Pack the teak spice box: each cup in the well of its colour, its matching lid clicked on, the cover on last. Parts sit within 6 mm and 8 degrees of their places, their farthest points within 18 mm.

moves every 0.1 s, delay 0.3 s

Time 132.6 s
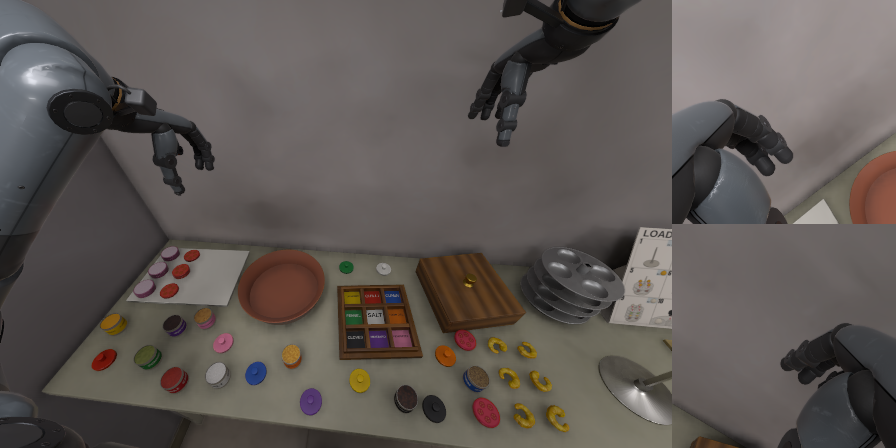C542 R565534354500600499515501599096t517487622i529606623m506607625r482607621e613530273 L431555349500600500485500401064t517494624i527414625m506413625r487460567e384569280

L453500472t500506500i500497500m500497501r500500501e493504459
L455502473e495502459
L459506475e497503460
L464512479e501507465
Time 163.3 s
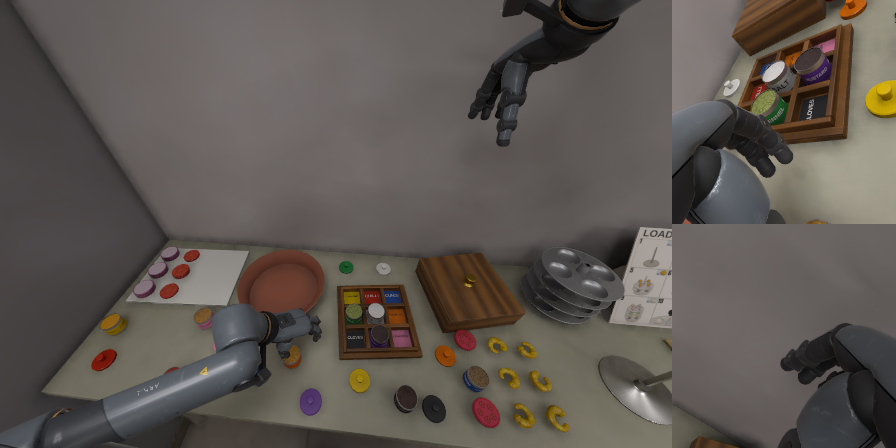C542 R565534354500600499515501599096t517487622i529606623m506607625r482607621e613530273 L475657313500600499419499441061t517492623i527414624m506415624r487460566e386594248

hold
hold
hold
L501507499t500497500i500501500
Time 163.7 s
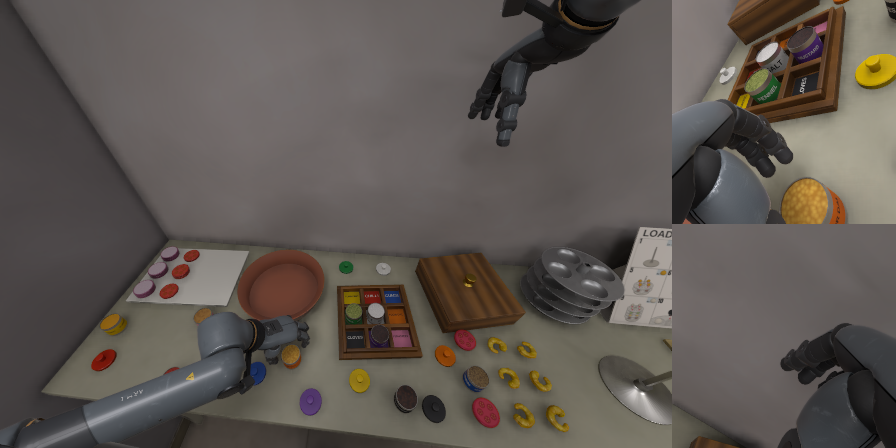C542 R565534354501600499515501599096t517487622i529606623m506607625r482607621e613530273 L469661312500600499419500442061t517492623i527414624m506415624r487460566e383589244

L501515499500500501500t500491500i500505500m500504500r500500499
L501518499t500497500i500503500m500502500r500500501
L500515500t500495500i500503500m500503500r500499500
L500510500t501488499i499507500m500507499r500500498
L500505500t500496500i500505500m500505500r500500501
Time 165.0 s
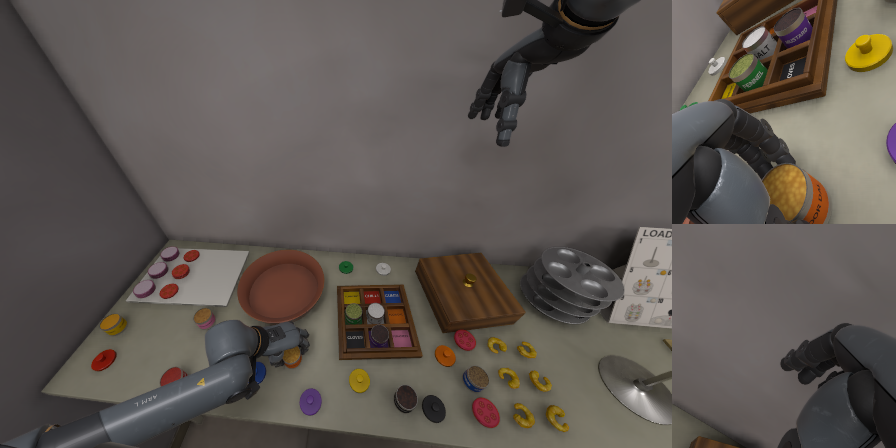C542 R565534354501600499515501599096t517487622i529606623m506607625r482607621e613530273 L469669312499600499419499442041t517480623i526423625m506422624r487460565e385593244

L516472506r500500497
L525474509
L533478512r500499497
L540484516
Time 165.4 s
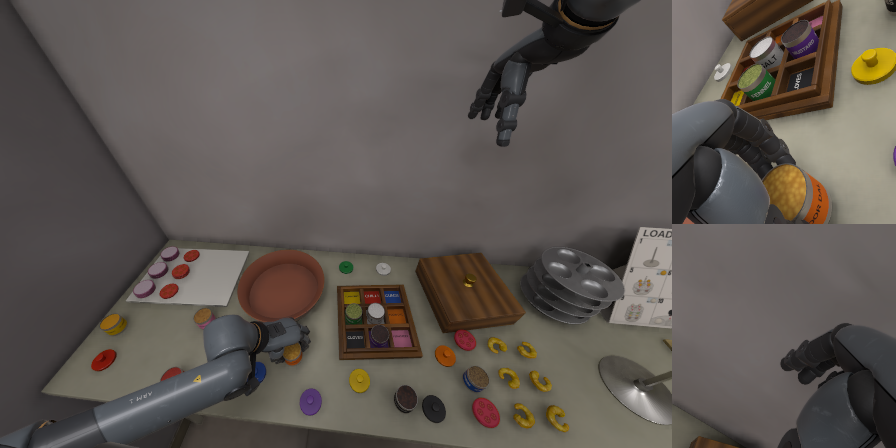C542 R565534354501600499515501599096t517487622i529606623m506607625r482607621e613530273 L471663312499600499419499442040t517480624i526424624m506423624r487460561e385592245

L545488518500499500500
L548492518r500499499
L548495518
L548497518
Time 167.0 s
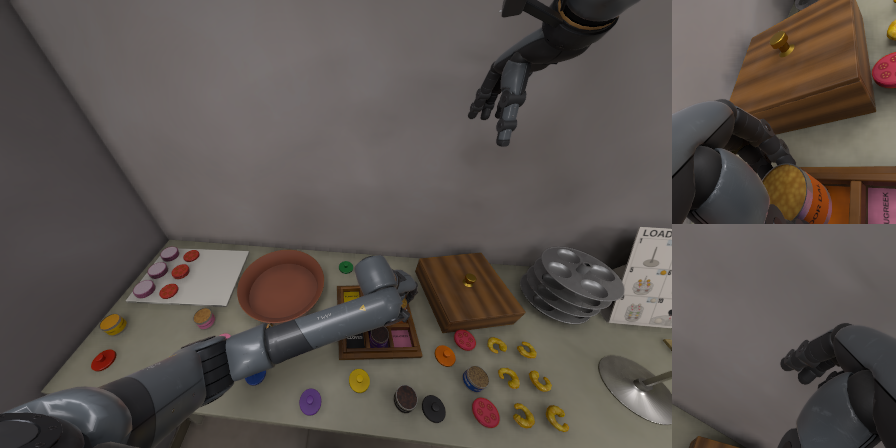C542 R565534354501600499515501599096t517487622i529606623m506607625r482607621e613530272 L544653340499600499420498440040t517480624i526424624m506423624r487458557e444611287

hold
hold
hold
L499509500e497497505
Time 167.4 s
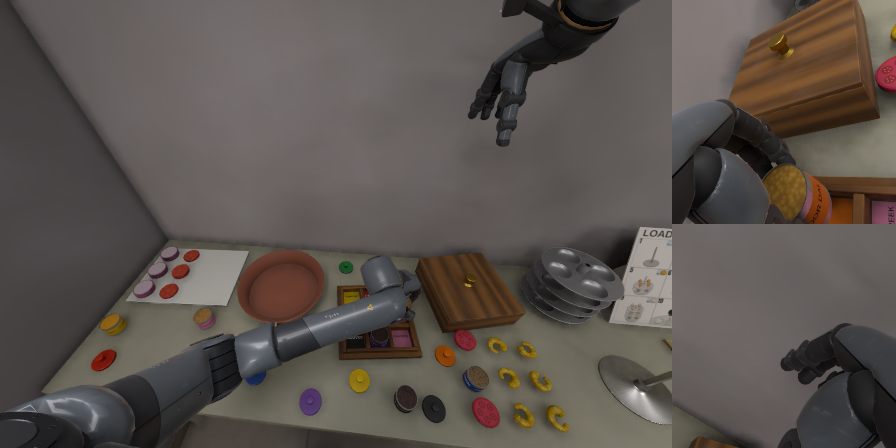C542 R565534354501600499515501599096t517487622i529606623m506607625r482607621e613530273 L546654341499600500420499440040t517480624i526424624m506424624r487458557e447611287

L499518500500500501500e495495508
L499522500e498498504
L500521499e501501498
L500518499
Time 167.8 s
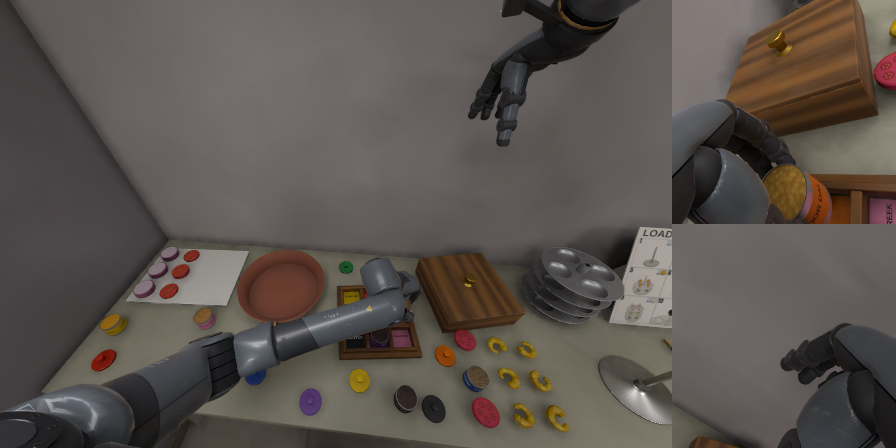C542 R565534354500600499515501599096t517487622i529606623m506607625r482607621e613530273 L545657341499600500420499440040t517480624i526424624m506424624r487458557e446611288

L500513499t502480496i499511499m500509498
L500508500t501493499i500504499m500503499
L500504500t500501500i500499500m500499500
Lt500501500
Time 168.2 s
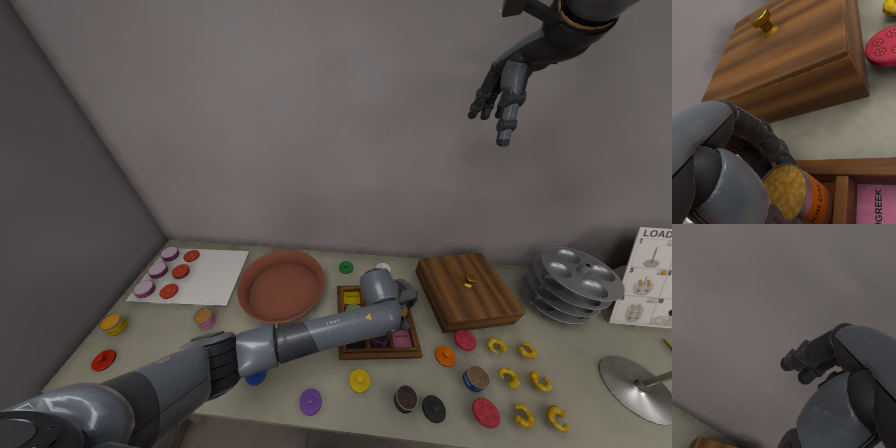C542 R565534354501600499515501599096t517487622i529606623m506607625r482607621e613530272 L545665341498600500420498440040t517480624i526424624m506423624r487458557e446610288

Lt500501500i500498500m500498500
Lt500502500i500498500m500498500
Lt500506500i501494500m500494500r500501501
Li500495500m500495500r500501505
Li500498500m500498500r500501505
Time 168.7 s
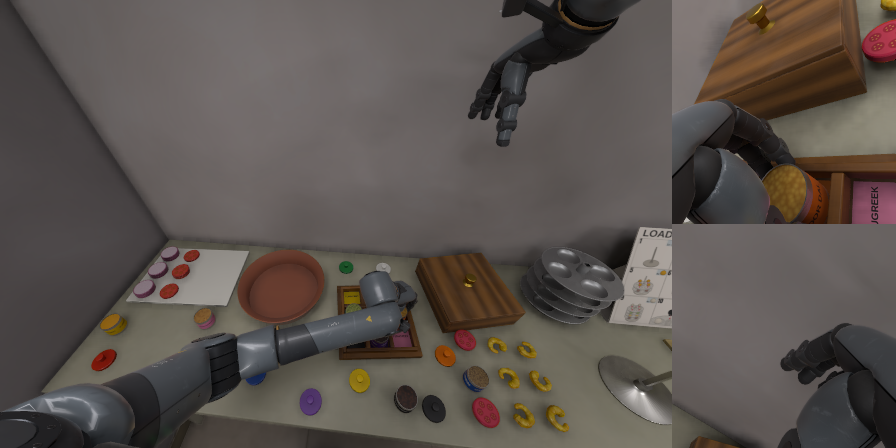C542 R565534354501600499515501599096t517487622i529606623m506607625r482607621e613530273 L546667341498600500420499440045t516483624i526422625m506422624r487458557e447611288

L500498500i500501500m500501500r500501506
L500490500r500501505
L500481501
L500472500r500500502
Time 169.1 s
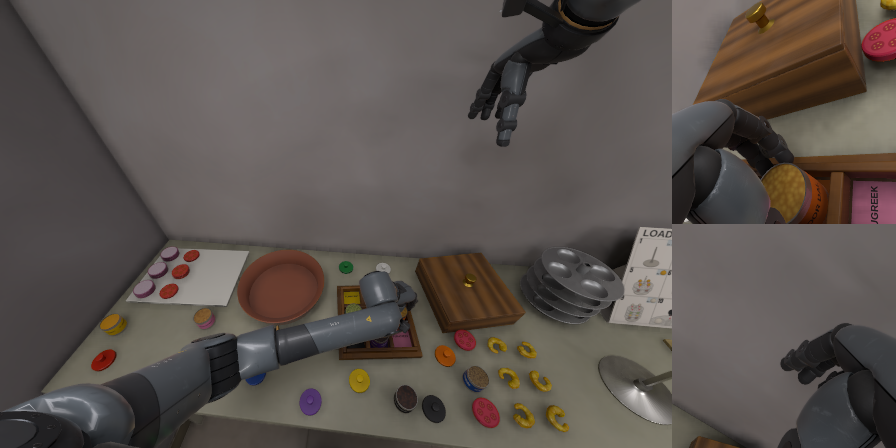C542 R565534354501600499515501599096t517487622i529606623m506607625r482607621e613530273 L545667341498600500420498440055t516488624i527417625m506417624r487459561e447611288

L498468499500499500500t501503500i500497500m500497500r500500501
L486478496500495500500t501504500i500496500m500496500
L471491492500490500500t500503500
L458499487499485500500
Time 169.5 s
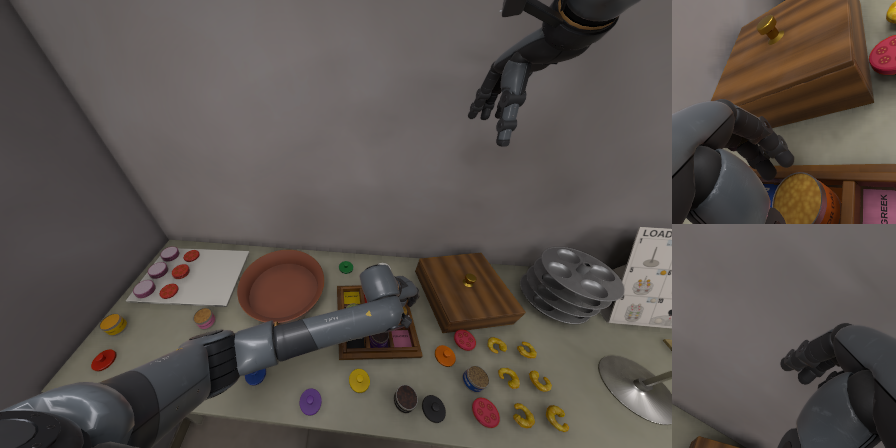C542 R565534354501600499515501599096t517487622i529606623m506607625r482607621e613530273 L546660341498600500420499440055t516489624i527418625m506418624r487460566e446610289

L450500485499483500500
L446500484500482501500e462509469
L446500484500481501500e464506468
L447500485500481500500e466504465
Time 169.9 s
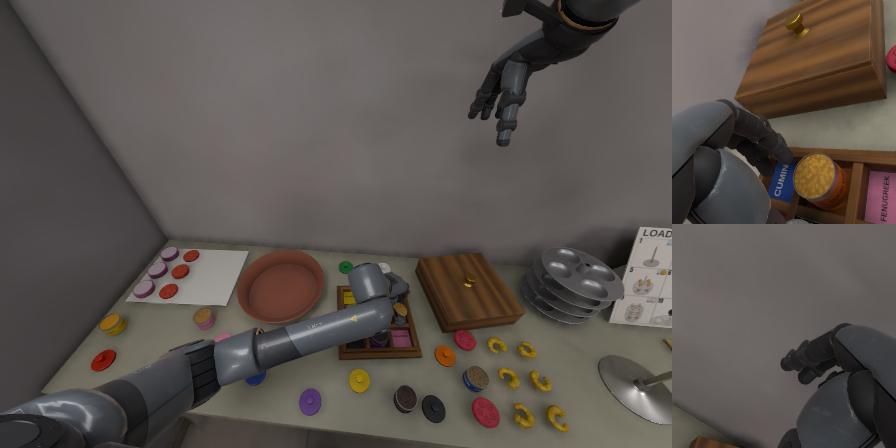C542 R565534354500600499515501599096t517487622i529606623m506607625r482607621e613530272 L535654338499600500429499430061t517492624i527414625m506414624r487460566e436613283

L447501485500481500500e468501463
L446501484500481501500
L446501484500481501500
L446501484500481501500
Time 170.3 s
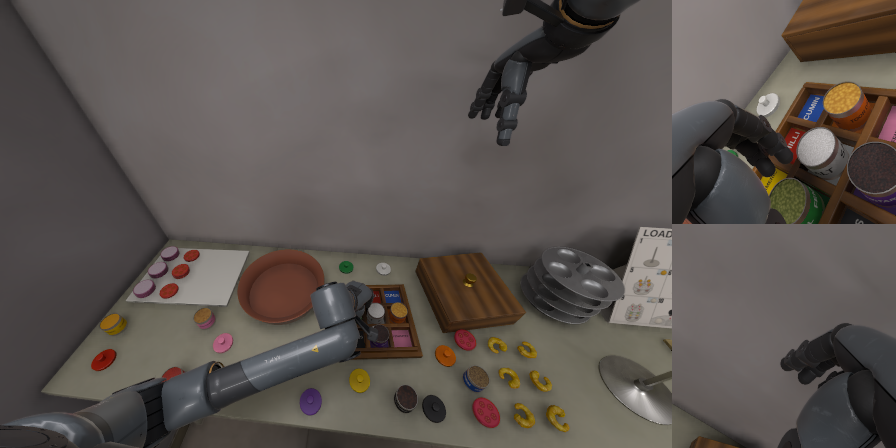C542 R565534354500600499515501599096t517487622i529606623m506607625r482607621e613530273 L512653331499600499451499413061t517492624i527414625m506414624r487460566e421616269

L446501484499481501500
L446501485499481500500e476485462
L446501485500481500500e477482462
L446501484500481501500e480481462
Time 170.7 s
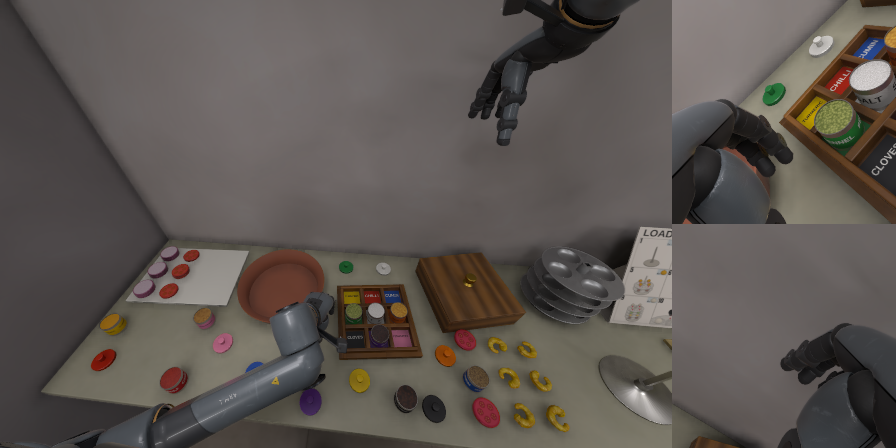C542 R565534354500600499515501599096t517487622i529606623m506607625r482607621e613530273 L488653324499600499477499403061t517492624i527414625m506414624r487460566e408614252

L446501484500481501500
L446500484500481501500
L447500484500482501500
L446501484500481501500e491475466
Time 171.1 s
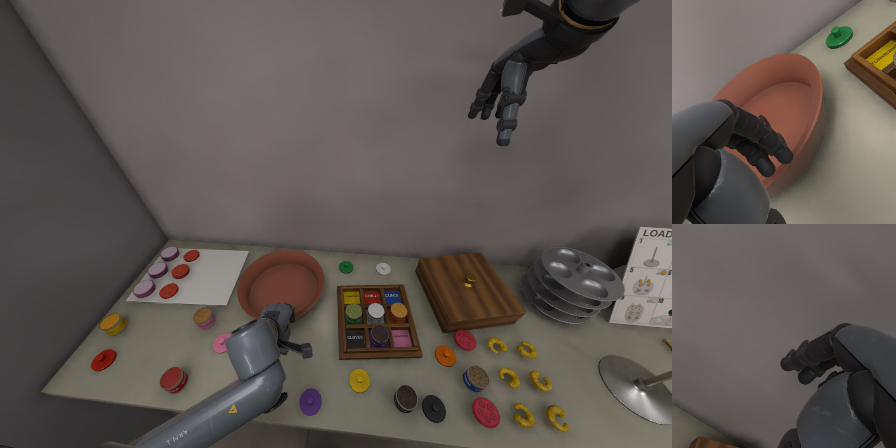C542 R565534354500600499515501599096t517487622i529606623m506607625r482607621e613530273 L465653317500600499505499400062t517492624i527414625m506414624r487460566e398606235

L446501485500481501500
L446501485500481501500
L446502484500481500500
L447503484500481500500e504482473
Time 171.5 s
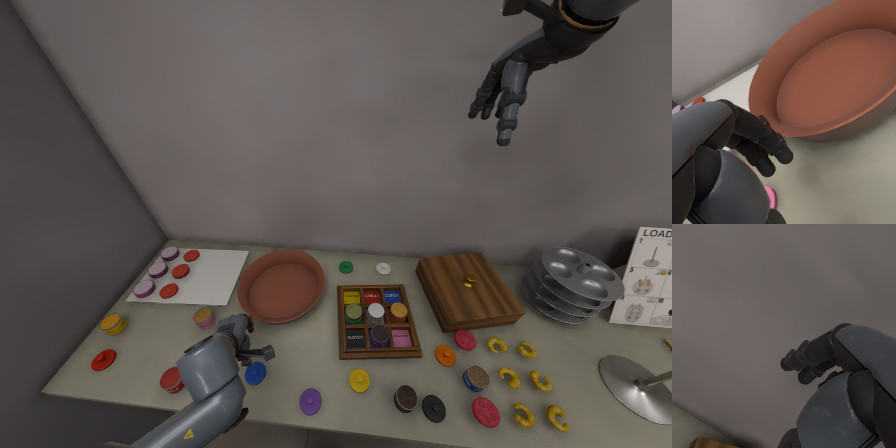C542 R565534354500600499515501599096t517487622i529606623m506607625r482607621e613530273 L442653311500600499533499406062t517492624i527414625m506414624r487460566e393596218

L447505484500481501500e505485477
L449509486500482501500e507490481
L455513488500484501500e508496486
L469516491500489501500
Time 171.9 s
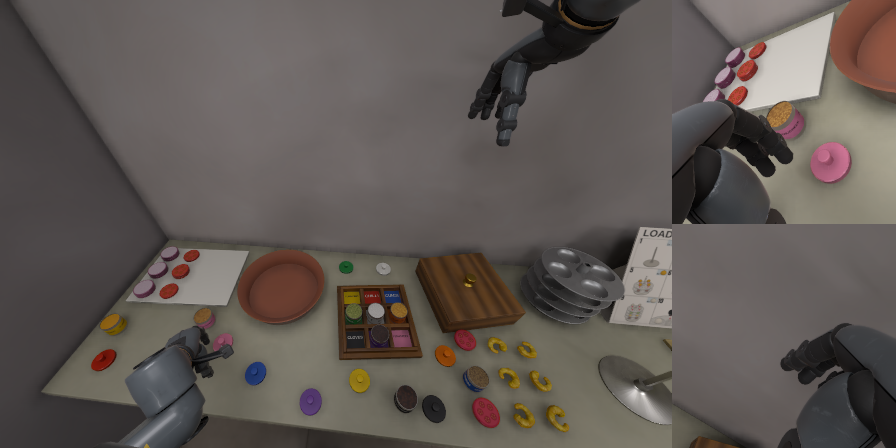C542 R565534354500600499515501599096t517487622i529606623m506607625r482607621e613530273 L419653304500600499558499418062t517492624i527414625m506414624r487460566e393587205

L483516494500494501500
L493510498
hold
L500500500
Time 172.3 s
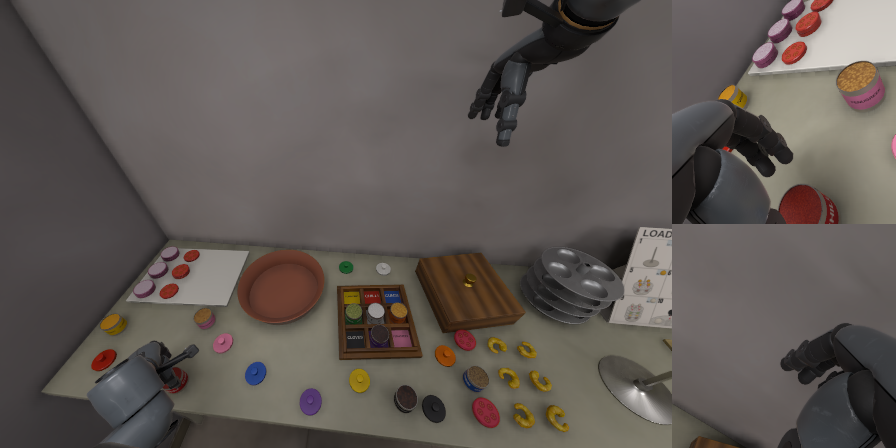C542 R565534354501600499515501599096t517487622i529606623m506607625r482607621e613530273 L400659299500600499575499434062t517492624i527414625m506414624r487460566e396584199

hold
L500501500t500497500i500503500m500503500
L500509500t500496500i500502500m500502500
L501516500t501488499i500506500m500506499r500500498
L500517500t500498500i500502500m500501500r500500501
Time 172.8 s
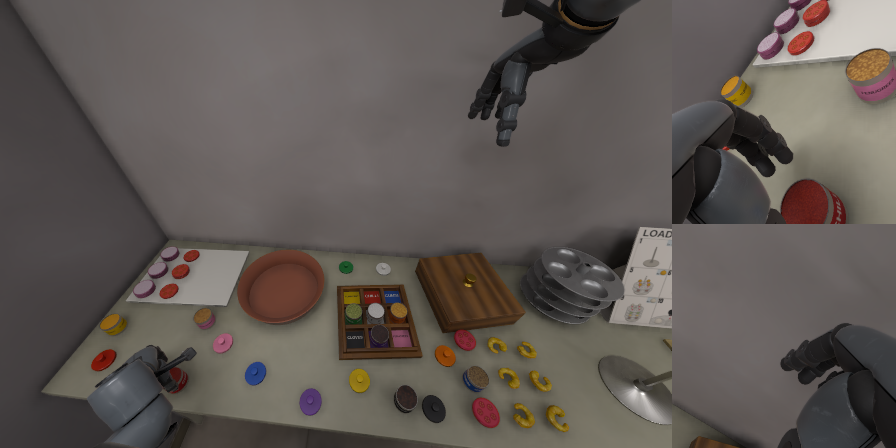C542 R565534354501600499515501599096t517487622i529606623m506607625r482607621e613530273 L398661298499600499576500435062t517492624i527414625m506414624r487460566e397585199

L500515500t500491500i500506500m500506500r500500499
L500510500t499500500i500502500m500501501r500500501
L500505499t500497500i500505500m500505500
L500502500t500503500i500505500m500505500
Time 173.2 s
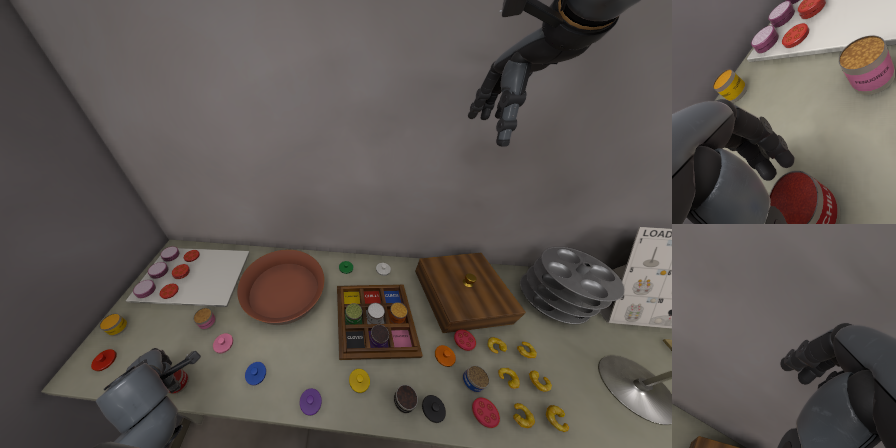C542 R565534354501600499515501599096t517487622i529606623m506607625r482607621e613530273 L398666298499600499576500435049t517484623i527419625m506418624r487460565e398588199

Li500501500
Lt500496500i500501500m500501500
Lt501483498i500505499m500503499r500500498
L500499500t502474494i499511498m500508497r500500497
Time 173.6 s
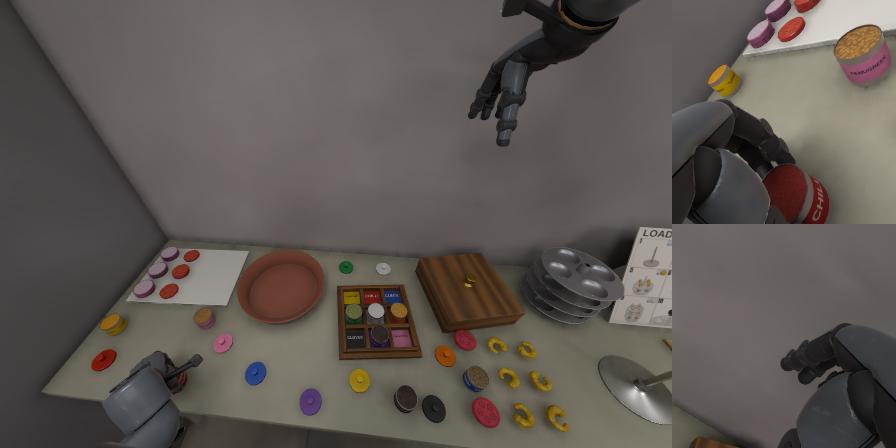C542 R565534354501600499515501599096t517487622i529606623m506607625r482607621e613530273 L398669298499600499576500435044t517484624i526423625m506423624r487460566e399589200

L501491500t502474494i499513498m500511497e495494500
L502481501t502474493i499515497m500514496r500500497
L508472504500503500500r500500497
L516467507500506500500
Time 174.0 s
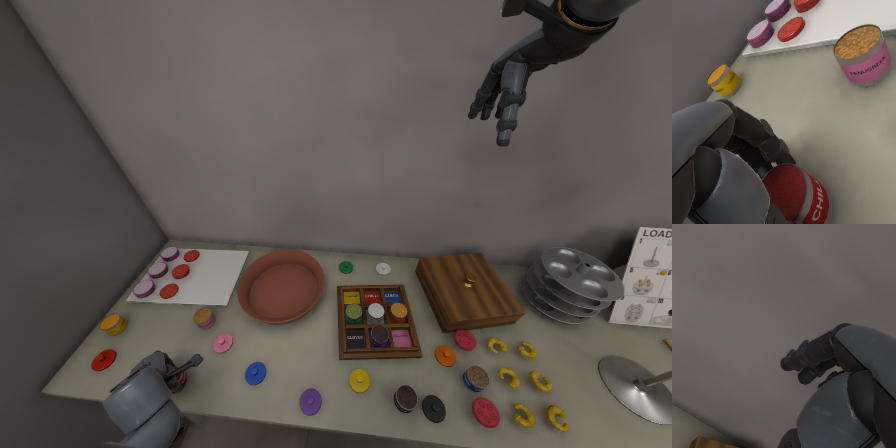C542 R565534354501600499515501599096t517487622i529606623m506607625r482607621e613530273 L398669298499600499576500435041t517481624i526423625m506423624r487460565e399589200

L525469511500509500500r500500497
L533475515500511500500e489501515
L540482518500513500500e488507523
L545487521500515500500t504475494m500513497r500499498e490513528
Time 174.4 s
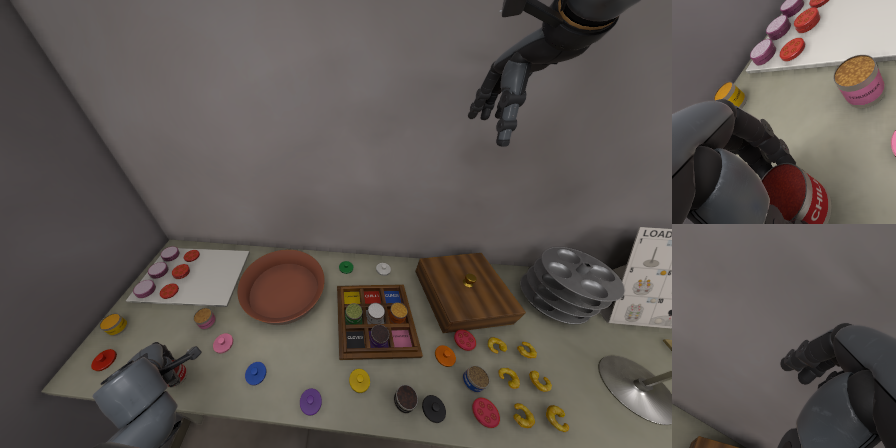C542 R565534354501600499515501599096t517487622i529606623m506607625r482607621e613530273 L402659300500600499573500432040t516480623i526424624m506424624r487460561e396586199

L547492522500516500500e493517532
L549495522500517500500
L549497522500517500500t503474493r500499499
L549499522499517499500
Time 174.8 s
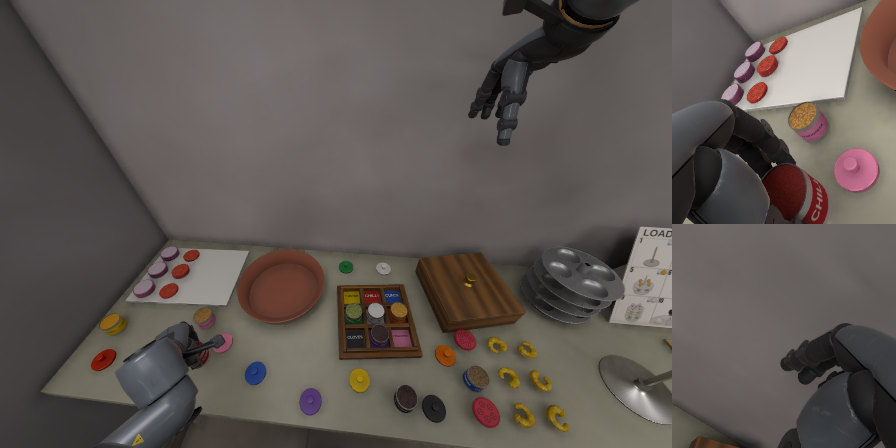C542 R565534354501600499515501599096t517487622i529606623m506607625r482607621e613530273 L418650307499600499559500419040t516480623i526424624m506424624r487460559e392588208

L549500522499517499500
L549500523500517499500e509520541
L549500523500516499500e511518541
L549500522500516499500
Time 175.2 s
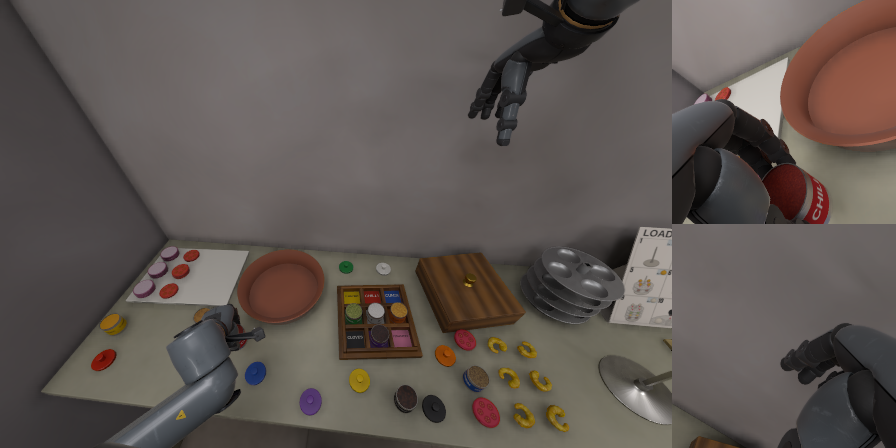C542 R565534354501600499515500599096t517487622i529606623m506607625r482607621e613530273 L440649317498600499537500407040t517481624i526424624m506424624r487458557e392598225

L550499522500517499500
L550499522500517499500
L550499522500517499500
L549500522500517499500
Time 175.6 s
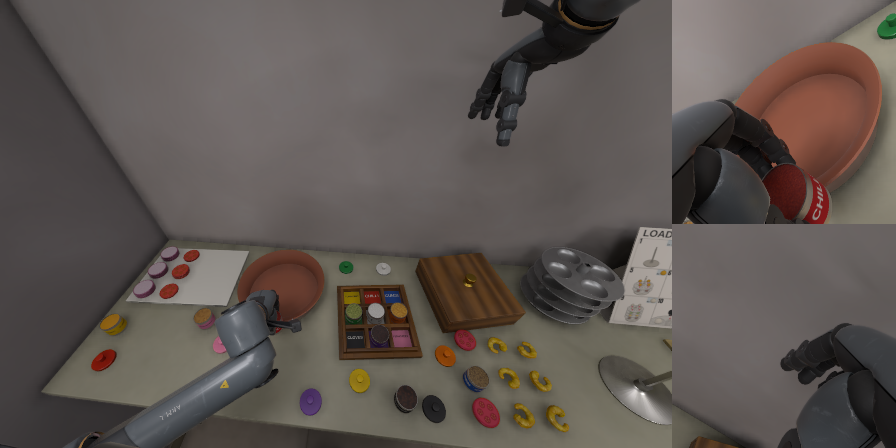C542 R565534354501600499515501599096t517487622i529606623m506607625r482607621e613530272 L461649327498600499513499401040t517481624i526424624m506424624r487458557e397607243

L549500522500517499500e523504539
L549500522500516499500e524501539
L549499522501516499500
L549500522500517499500
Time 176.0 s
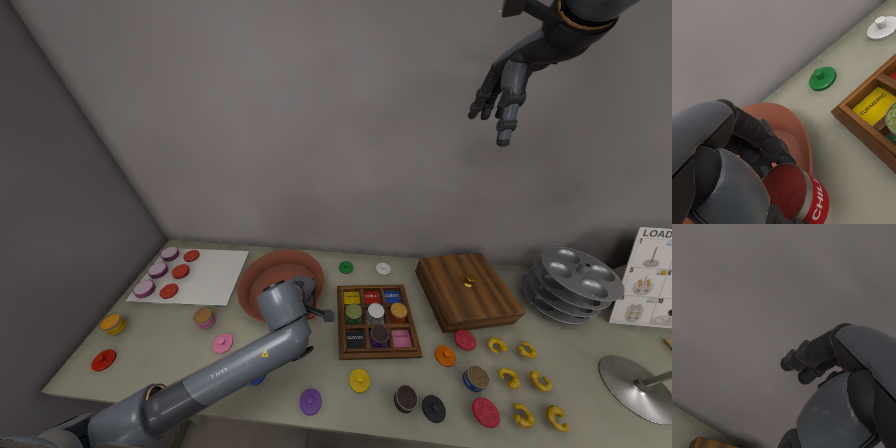C542 R565534354501600499515500599096t517487622i529606623m506607625r482607621e613530273 L483649336498600499487499401040t517481624i526424624m506424624r487458557e407612260

L549501522500517499500
L548502522500516499500
L545504521500515499500
L542506519500514499500
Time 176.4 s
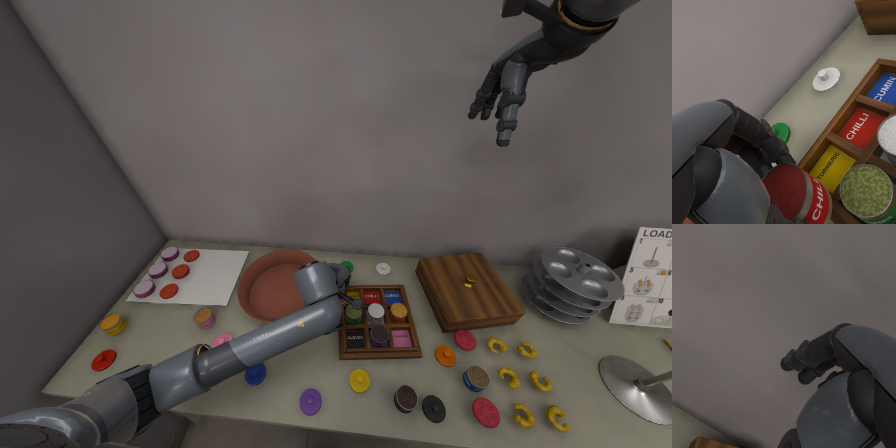C542 R565534354501600499515500599096t517487622i529606623m506607625r482607621e613530273 L504650346498600499463498407040t517481624i526424624m506424624r487458557e419612277

L530509514500510499500
L519510508500506498500
L508507504501503498500
hold
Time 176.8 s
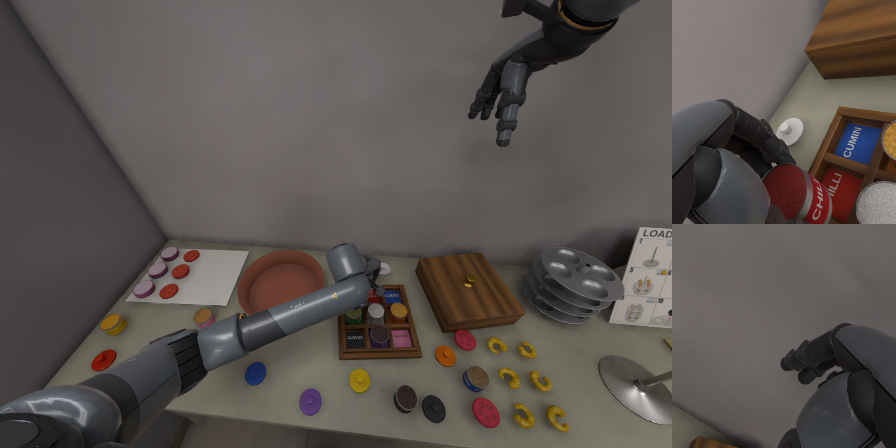C542 R565534354501600499515501599096t517487622i529606623m506607625r482607621e613530272 L524651355498600499442498418040t517480624i526424624m506424624r487458557e433608289

hold
hold
L500509499
L500519498
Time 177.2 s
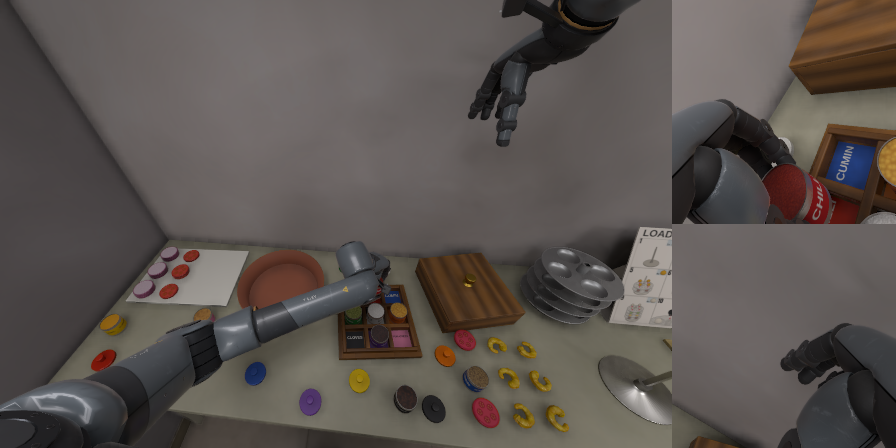C542 R565534354501600499515501599096t517487622i529606623m506607625r482607621e613530272 L529654358499600500437499422040t517480624i526424624m506424624r487458557e437607291

L500523498501500501500
L499521499
L499517499
L500513499t501481496i499511499m500510498r500499499
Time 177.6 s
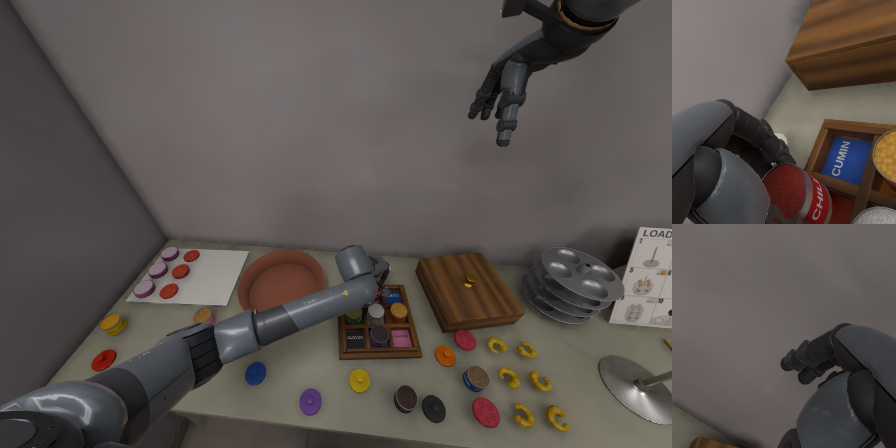C542 R565534354501600499515501599096t517487622i529606623m506607625r482607621e613530272 L529658357500600500438500422040t517480624i526424624m506424624r487458557e438608290

L500508500t500493499i500504500m500503499r500499500
L500504500t500501500i500499500m500499500r500501500
Lt500501500m500499500r500501501
Lt500501500i500498500m500498500
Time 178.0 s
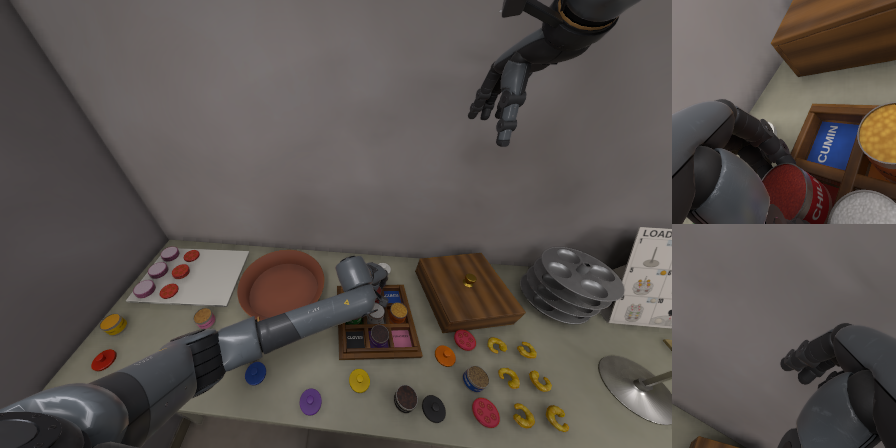C542 R565534354501600499515501599096t517487622i529606623m506607625r482607621e613530273 L529666357499600501437500422040t517481624i526424625m506424625r487458557e439610289

Lt501502500i500498500m500498500
Lt501507500i501494500m500494500r500500501
Lm500495500r500501505
Lt500504500i500498500m500498500r500502506
L500498500i500501500r500501506
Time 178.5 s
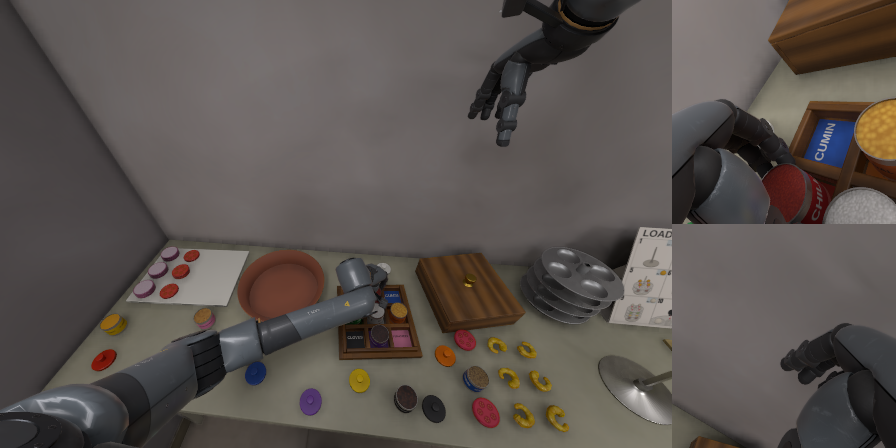C542 R565534354501600499515501599096t517487622i529606623m506607625r482607621e613530273 L529667357499600501437500422046t517483624i526421625m506421625r487458557e439610288

L500491500r500500504e496497505
L500481500t500499500r500500503
L500472500r500500502
L497468500t500503500i500497500m500497500
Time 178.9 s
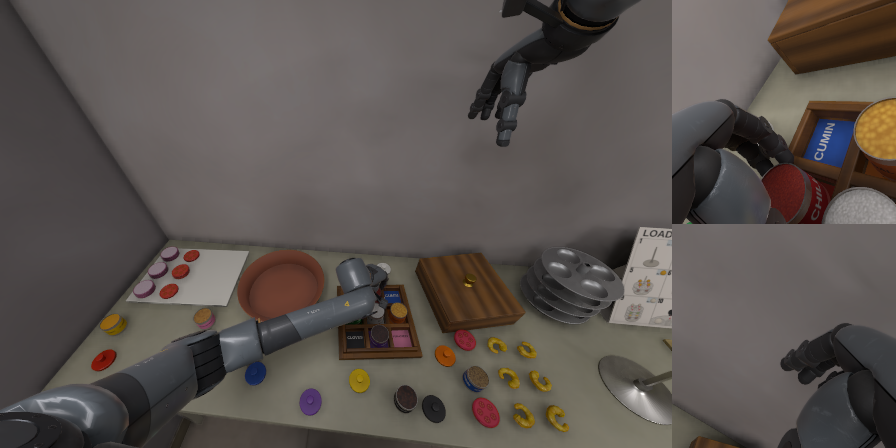C542 R565534354501600499515501599096t517487622i529606623m506607625r482607621e613530273 L529667357499600501437500422056t517489624i527417625m506417625r487460563e439610288

L485477498500501500500i500496500
L471490495499503500500m500497500
L457499493499504500500
L448500493500505500500
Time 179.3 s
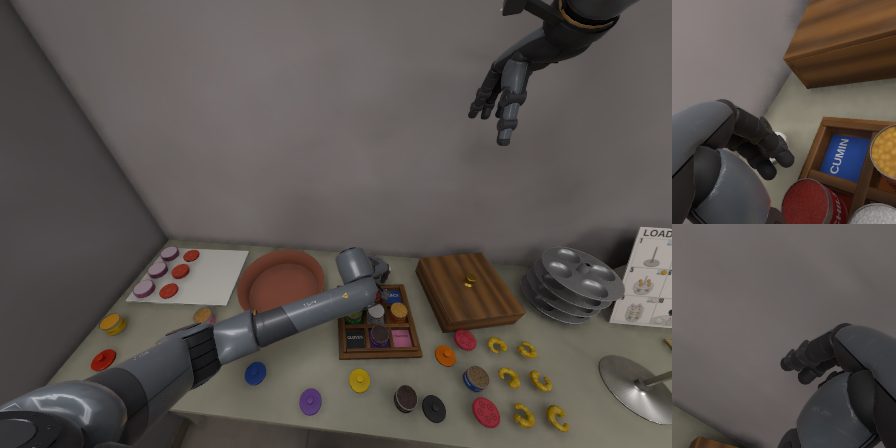C542 R565534354501600499515501599096t517487622i529606623m506607625r482607621e613530273 L528656357499600501438500422055t517489624i527418625m506417625r487460566e437608291

L445500492500506500500
L445500492499506500500e451483484
L445500492499506500500
L445500492499506500500
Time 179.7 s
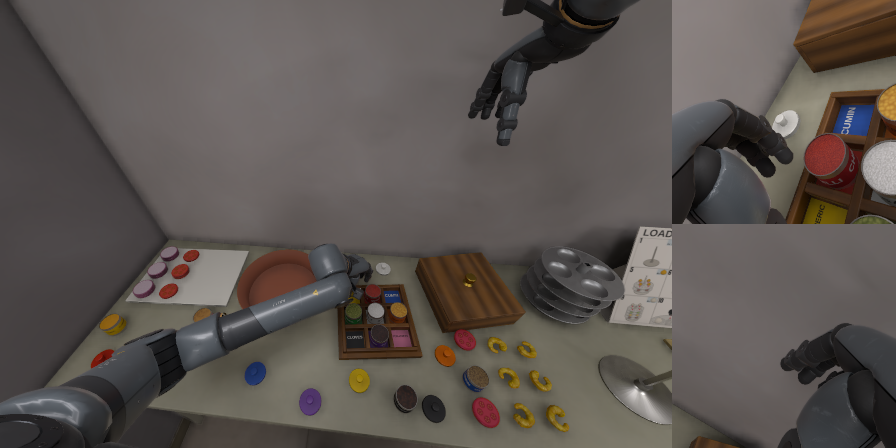C542 R565534354500600499515501599096t517487622i529606623m506607625r482607621e613530273 L511654354499600501433500426061t517492624i527414625m506414625r487460566e421606286

L446500492499506500500
L445500492500506500500
L445500492500505500500
L445501492499505501500
